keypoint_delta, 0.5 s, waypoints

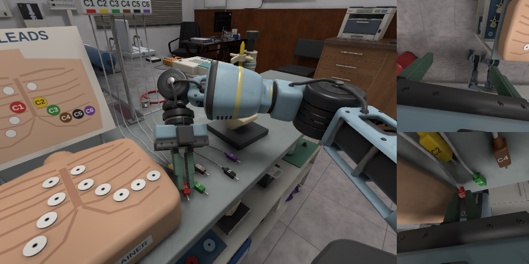R -27 299 260, 11 72 -68, 94 16 32, 12. L -420 51 -54, 0 100 0, 84 0 54, 110. Base. Head -32 33. Camera 338, 0 55 83, 100 0 0

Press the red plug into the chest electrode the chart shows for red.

R503389454476548569446549572 L500500500 B500500500
